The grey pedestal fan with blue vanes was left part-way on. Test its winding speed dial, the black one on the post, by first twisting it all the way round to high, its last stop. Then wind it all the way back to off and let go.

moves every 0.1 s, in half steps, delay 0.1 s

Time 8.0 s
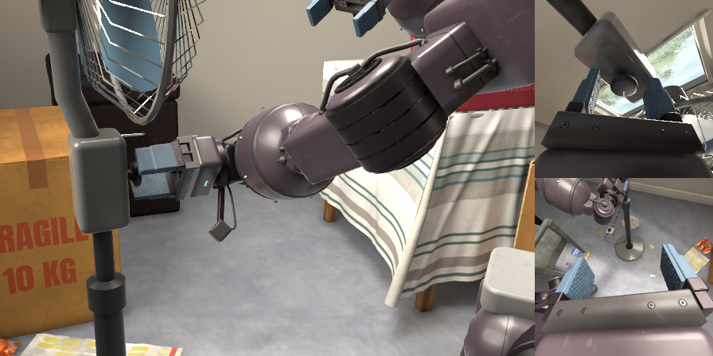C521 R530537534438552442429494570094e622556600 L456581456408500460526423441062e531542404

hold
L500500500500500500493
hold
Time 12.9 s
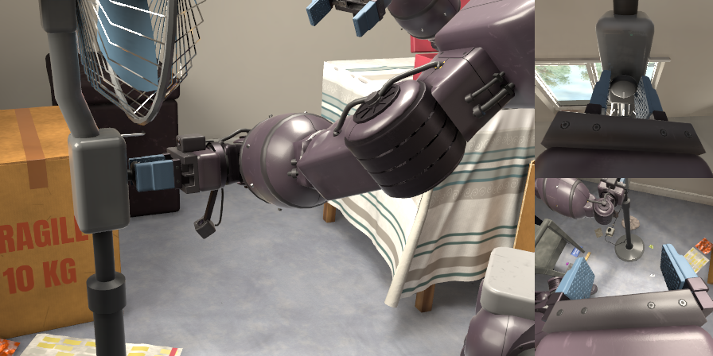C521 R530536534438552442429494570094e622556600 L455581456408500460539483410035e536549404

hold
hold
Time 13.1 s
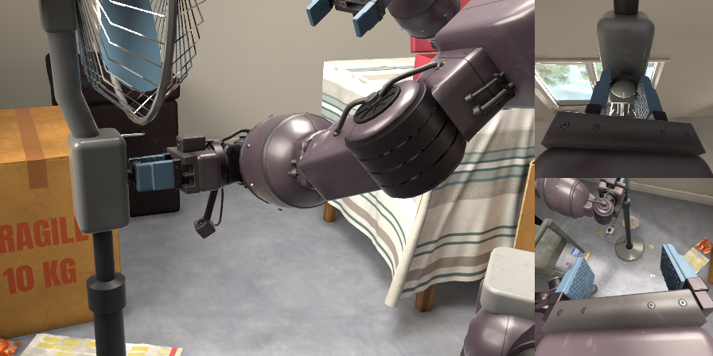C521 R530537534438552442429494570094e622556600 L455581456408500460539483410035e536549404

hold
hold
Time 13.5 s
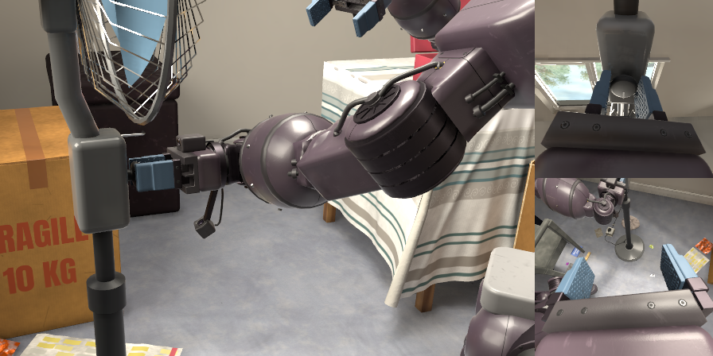C521 R530537534438552442429494570094e622556600 L455581456408500460539483410035e536549404

hold
hold
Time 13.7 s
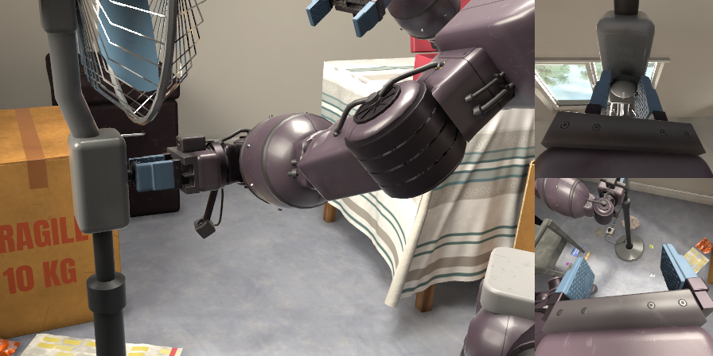C521 R530537534438552442429494570094e622556600 L455581456408500460539484409039e536549404

L502500501500500500500
hold
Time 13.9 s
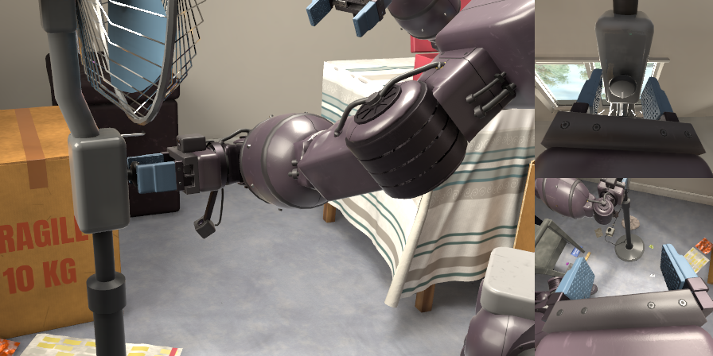C521 R530537534438552442429494570094e622556600 L455581456408500460539484409055e536549404

L503500503500500500539
L514500508
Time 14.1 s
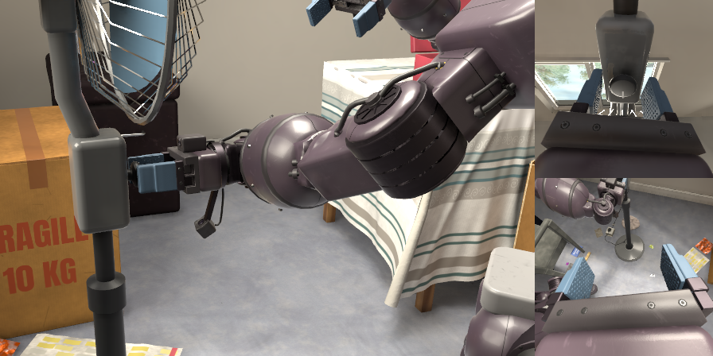C521 R530537534438552442429494570094e622556600 L455581456408500460539484409062e536549404

L531502514
L555502524e510510497
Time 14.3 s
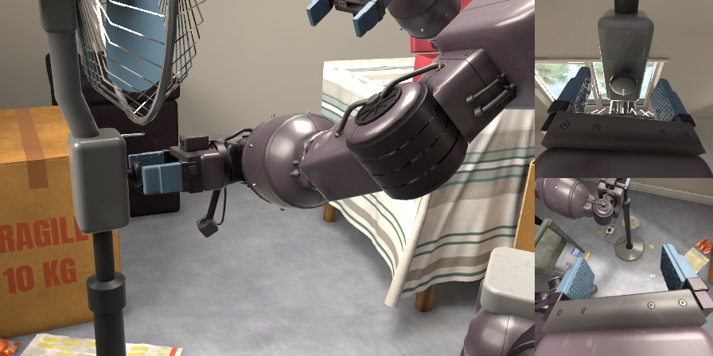C521 R530537534438552442429494570094e622556600 L457581457408500460539484409091e537549404

L574500531e513514499
L589498537e518520503
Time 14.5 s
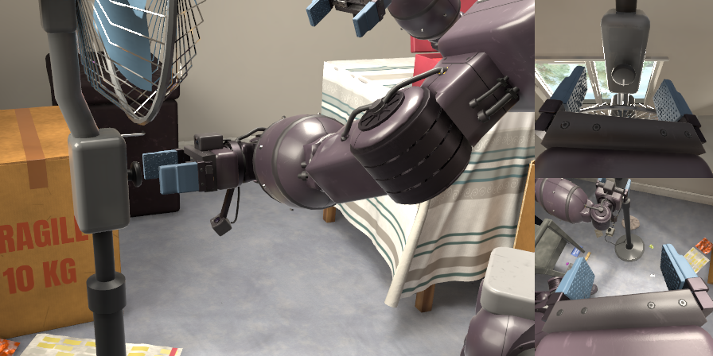C521 R530537534438552442429494570094e622556600 L463581460408500460539484409094e538550403

L592500539e522524509
L579500533e520524510
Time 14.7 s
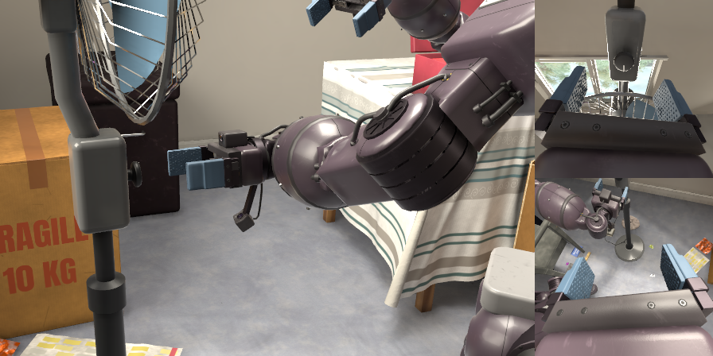C521 R530537534438552442429494570094e622556600 L472581464408500460539484409094e539552404

L561500526e524526510
L533502513e519520505
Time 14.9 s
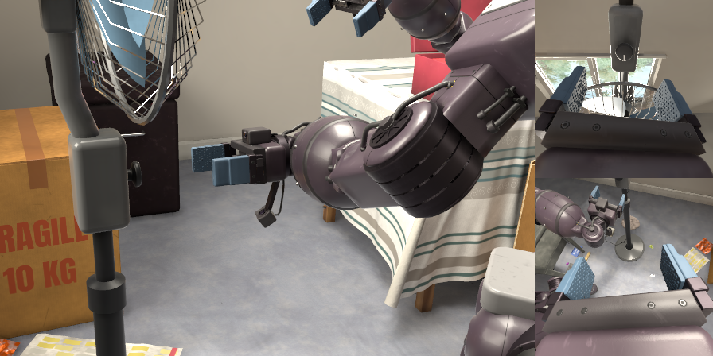C521 R530536534438552442429494570094e622556600 L479581466408500460539484409094e541554404

hold
L500500500
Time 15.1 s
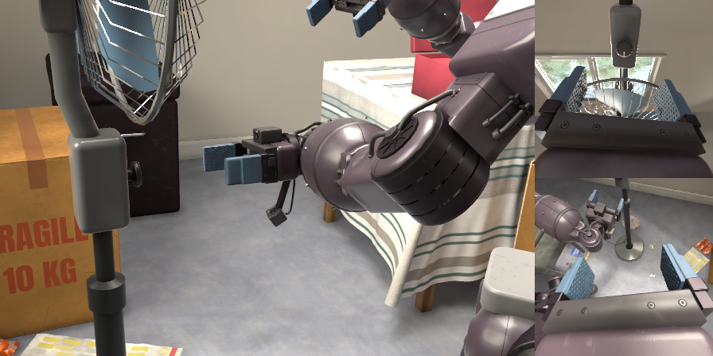C521 R530536534438552442429494570094e622556600 L483581468408500460539484409094e544557405

hold
hold
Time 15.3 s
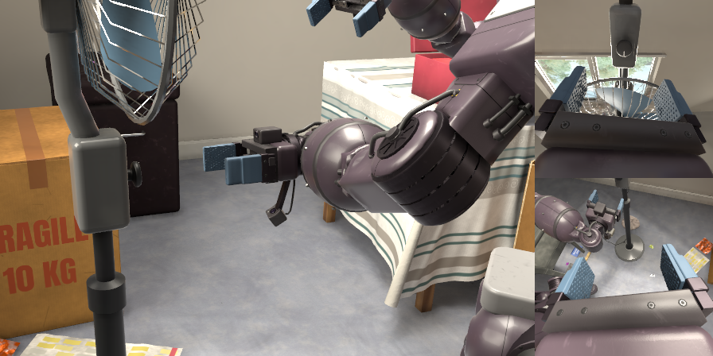C521 R530537534438552442429494570094e622556600 L483581468408500460539484409094e544557405

hold
hold
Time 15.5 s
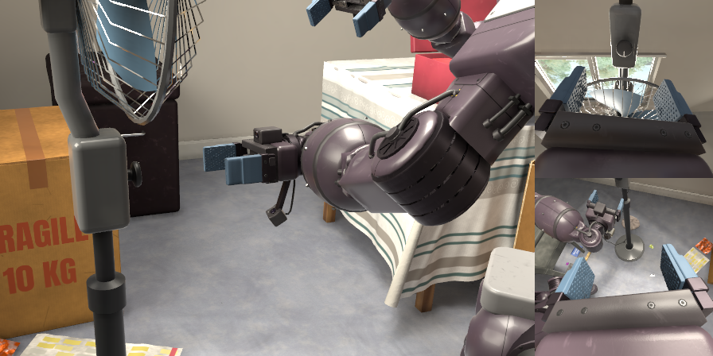C521 R530537534438552442429494570094e622556600 L483581468408500460539484409094e544557405

hold
hold
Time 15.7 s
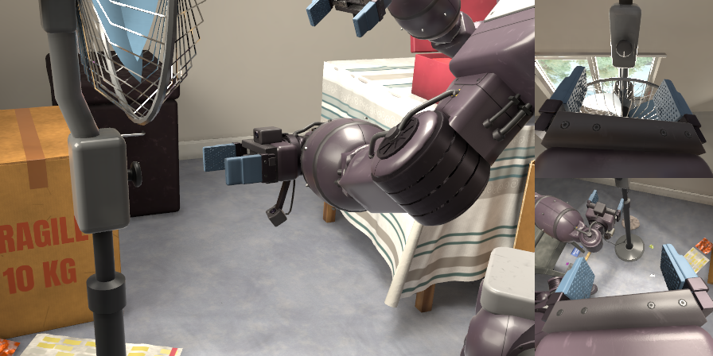C521 R530537534438552442429494570094e622556600 L483581468408500460539484409094e544557405

hold
hold
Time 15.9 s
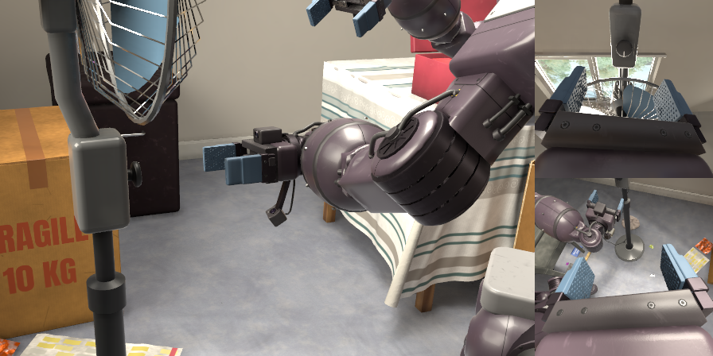C521 R530537534438552442429494570094e622556600 L483581468408500460539484409094e544557405

hold
hold
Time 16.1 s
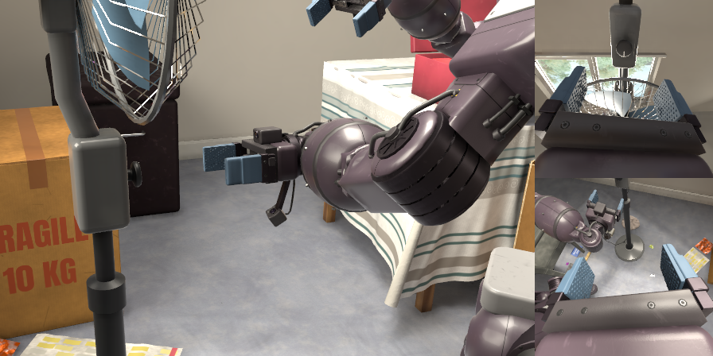C521 R530537534438552442429494570094e622556600 L483581468408500460539484409094e544557405

hold
hold
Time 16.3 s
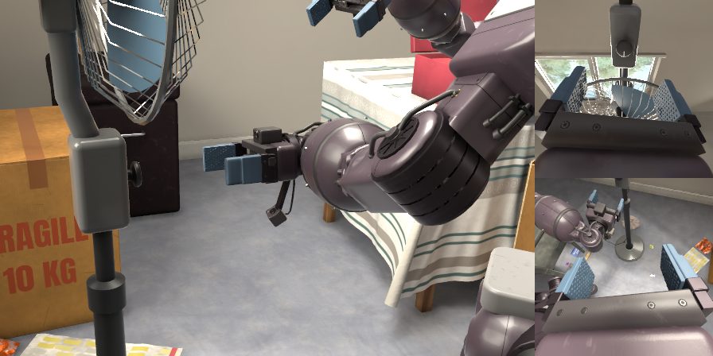C521 R530537534438552442429494570094e622556600 L483581468408500460539484409094e544557405

hold
hold
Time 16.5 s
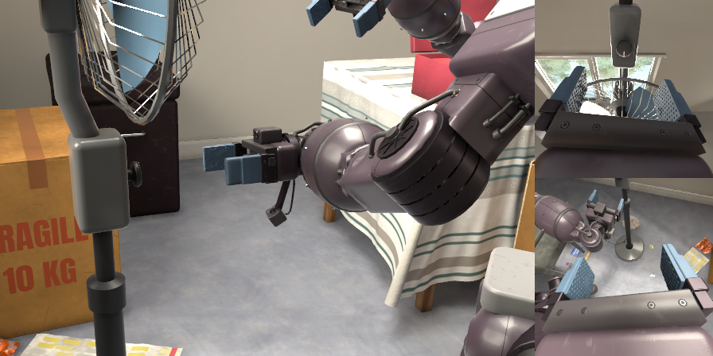C521 R530537534438552442429494570094e622556600 L483581468408500460539484409094e544557405

hold
hold
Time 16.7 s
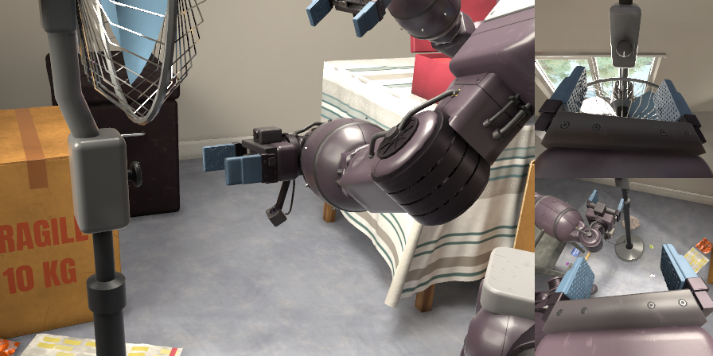C521 R530537534438552442429494570094e622556600 L483581468408500460539484409094e544557405

hold
hold
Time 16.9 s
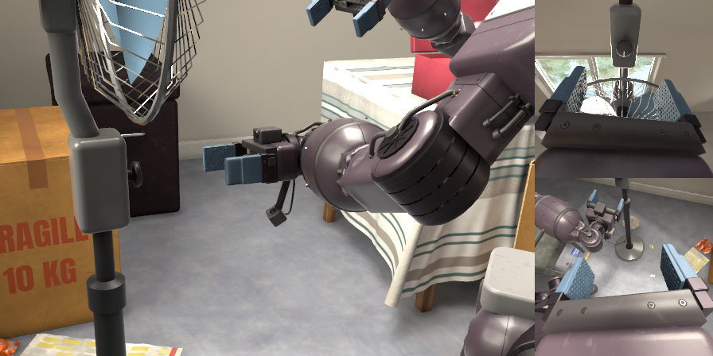C521 R530537534438552442429494570094e622556600 L483581468408500460539484409094e544557405

hold
hold
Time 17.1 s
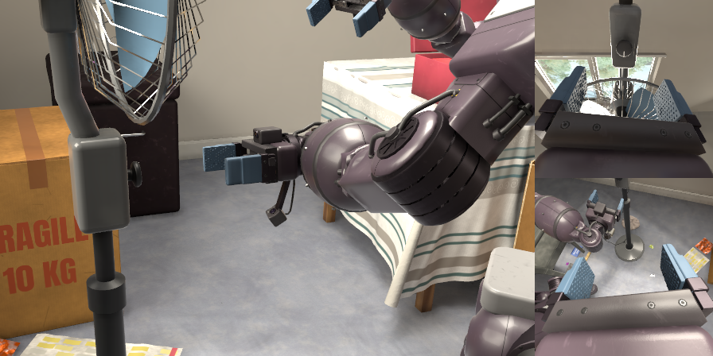C521 R530537534438552442429494570094e622556600 L483581468408500460539484409094e544557405

hold
hold
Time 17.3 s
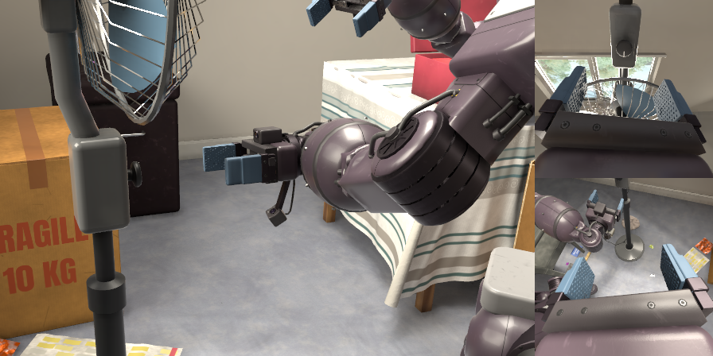C521 R530537534438552442429494570094e622556600 L483581468408500460539484409094e544557405

hold
hold
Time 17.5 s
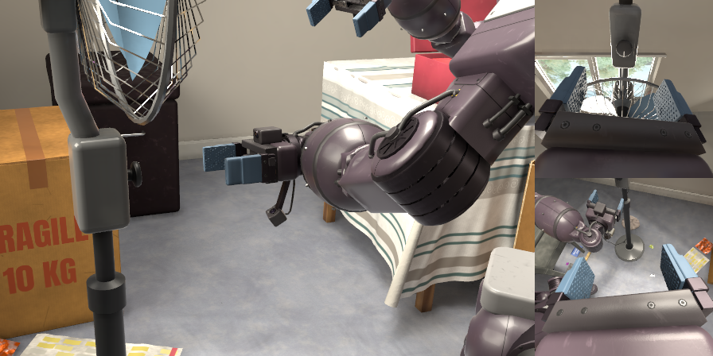C521 R530537534438552442429494570094e622556600 L483581468408500460539484409094e544557405

done
